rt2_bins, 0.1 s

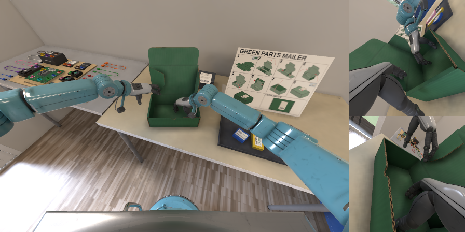R 565 -41 817, 1 0 -100, 69 72 0, 66, tips 15 6 124, 21 87 125, 4 87 125. L 605 132 901, 39 -9 -91, -41 87 -27, 96, tips 15 9 124, 21 -104 125, 5 -106 125. Base. Head 0 52. Camera 157 0 1319, 62 0 -79, 0 -100 0

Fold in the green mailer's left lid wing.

0 128 128 134 128 129 127 76 128 128 128 128 128 128 128 128 128 111 140 132 119 138 139 58 128 126 128 128 131 128 128 131 128 128 128 128 128 128
